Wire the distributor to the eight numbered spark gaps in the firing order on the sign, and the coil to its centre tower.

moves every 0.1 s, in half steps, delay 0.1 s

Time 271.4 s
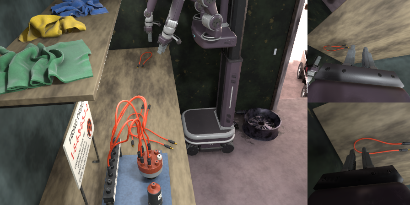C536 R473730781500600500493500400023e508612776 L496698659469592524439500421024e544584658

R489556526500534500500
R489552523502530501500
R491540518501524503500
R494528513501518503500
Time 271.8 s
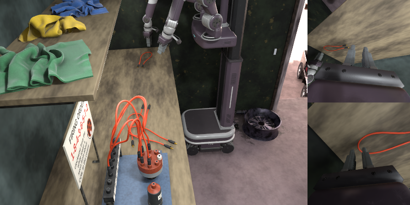C536 R471743786501600500469500405023e503624780 L496698659469592524439500421024e544584658

R499512506
R502502501500502500500
hold
R502498501
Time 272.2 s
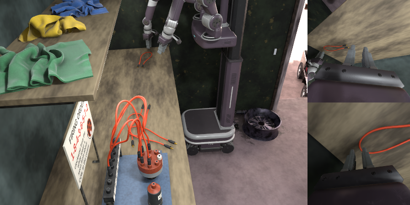C536 R470747788500600500462500408023e502627781 L496698659469592524439500421024e544584658

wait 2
R500502500500494500500
R498504499500484500500
R495508497500474500500
R492514498500468500500
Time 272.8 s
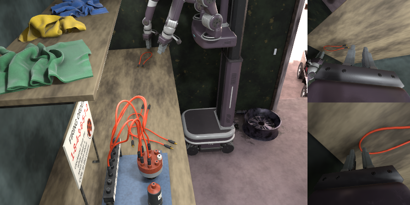C536 R469747788500600500467500406023e502628781 L496698659469592524439500421024e544584658

R492516498500464500500
R491516500501462503500
R492518498501462503500
R492518498500464500500
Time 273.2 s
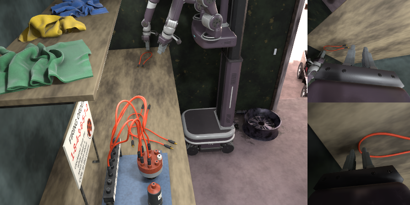C536 R467751788500600500492500400023e500632781 L496698659469592524439500421024e544584658

R494518499500470500500
R496518500499478502500
R498520499499488502500
R501522498
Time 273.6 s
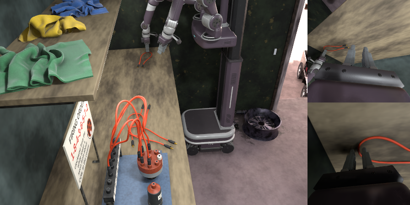C536 R466755788500600500514500401023e499637781 L496698659469592524439500421024e544584658

R503514499
hold
hold
R502500501500500500477
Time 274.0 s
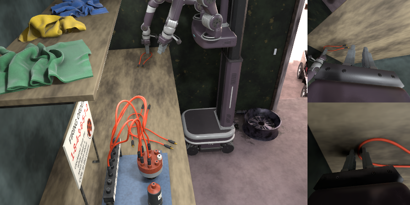C536 R465758787500600500516500401023e499639781 L496698659469592524439500421024e544584658

hold
hold
hold
hold
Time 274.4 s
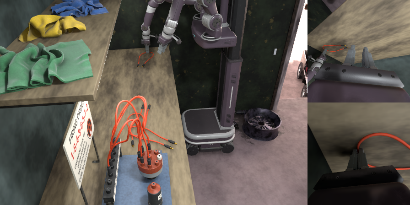C536 R465758788500600500516500401006e499639781 L496698659469592524439500421024e544584658

hold
R503480495
R504460488500500500500
R503442484502496501500
R505436480502492501500
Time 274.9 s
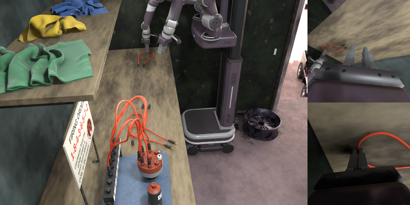C536 R466755786499600500516500401006e499636780 L496698660469592524439500421024e544584658

R504434478503486504500
R503432475502480505500
R504430473503474508500
R505426471505472509500
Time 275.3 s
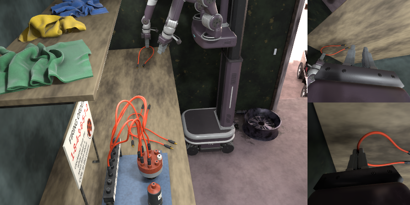C536 R466741782496600502526503404006e503623776 L496698659469592524439500421024e544584658

R504420469506468510500
R504416469506466510500
R504416469506466510500
R505418467508464511500
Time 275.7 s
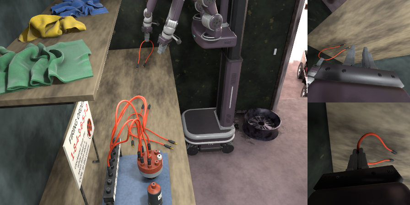C536 R467724775488599504547509412006e511608771 L496698659469592524439500421024e544584658

R505420467508464511500
R503418466508466511500
R502418468508466511500
R504420469510464512500
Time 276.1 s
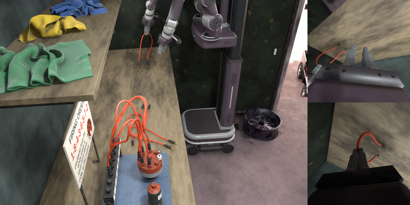C536 R467707768478597506567519428006e522595765 L496698659469592524439500421024e544584658

R505420467510464512500
R503418466510466512500
R502418468510466512500
R503418466510466512500
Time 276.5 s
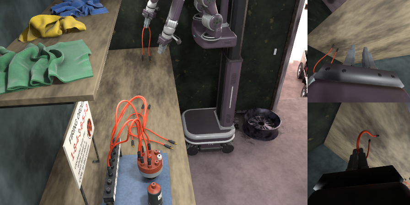C536 R468690761468595506581531450006e535585762 L496698659469592524439500421024e544584658

R503420466511466514500
R505420462512466512500
R508422457512466512500
R511428450512468512500
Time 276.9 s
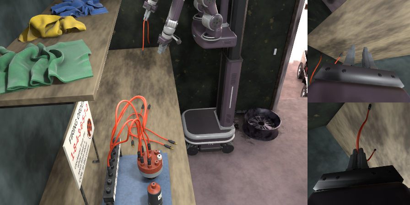C536 R468672753458591504587542474006e548579761 L496698659469592524439500421024e544584657

R518452435508474511500
R526480424505480507500
R533512420501488503500
R532536426498494499500
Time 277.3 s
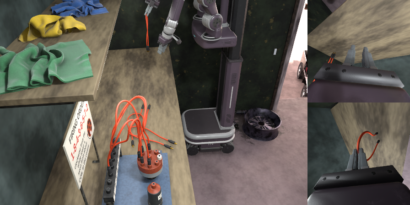C536 R472662740450587502587550495006e556576759 L496698659469592524439500421024e544584657

R529546436496498498500
R524548447
R519550462497500501500
R513550473498500504500
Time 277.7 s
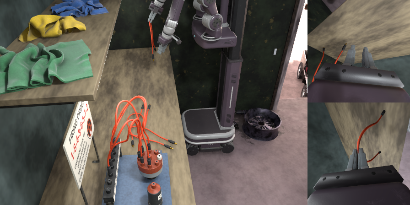C536 R477671726450587500587549497006e554578753 L496698659469592524439500421024e544584658

R510550485
R508548493499498502500
R505546498
R504544502498500499500 L503500504500500500540
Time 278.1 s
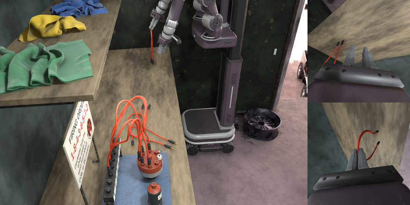C536 R479682722449586499586551497006e548581748 L496698659469592524439500421024e544584658

R504534502e477514489 L503508513504502502540
R504524502498500499500e482508491 L501518525508506502540
R502518501498500499500e486506493 L500530540513508502523
R503516504498500499500 L500542554514510503500
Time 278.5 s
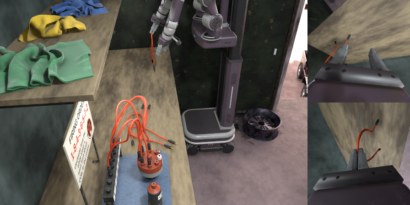C536 R479689721450586498586550497006e544584745 L496701662469591527437502422066e542585657

R501512503498500499500 L499548560514512507500
R503510504 L499550562513514509500
R504510502 L499550562510514512500
R502512501 L499552560507512512500
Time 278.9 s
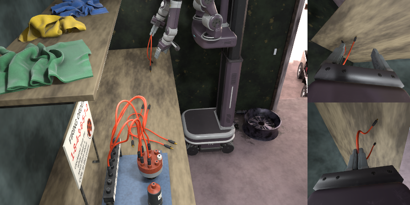C536 R479693722451587498587549497006e542585744 L495711673469587539431507428080e532594657

R502512501 L500550558503512513500
R502512501498500499500 L499546555501512512500
R502512501 L500536545499510511500
R501510503 L500524531498508508500
